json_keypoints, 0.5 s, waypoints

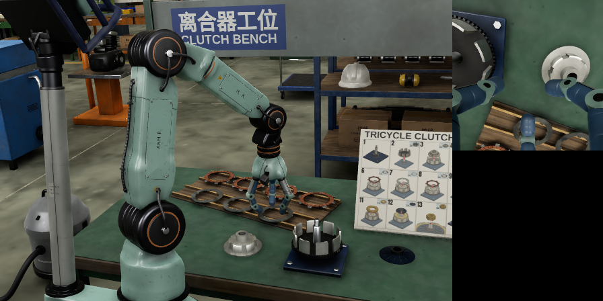R 272 -187 141, 0 0 -100, 37 93 0, 50, tips 0 -38 146, 27 16 145, -27 16 146. Base. Camera -947 -559 772, 87 35 -34, 35 -93 -7
{"arm": {"points": [272.4, -187.8, 260.8, 258.9, -220.0, 140.7, 284.8, -154.4, 140.9], "thumb": [0.0, -37.8, 145.9], "index": [26.7, 15.5, 145.3], "middle": [-26.7, 15.8, 145.5]}, "base": [0.0, 0.0, 0.000]}

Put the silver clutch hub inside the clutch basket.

{"arm": {"points": [277.0, -107.3, 196.1, 262.7, -141.8, 76.0, 290.3, -71.6, 76.2], "thumb": [0.0, -35.8, 146.9], "index": [30.7, 17.5, 146.3], "middle": [-30.7, 17.8, 146.5]}, "base": [0.0, 0.1, 0.000]}
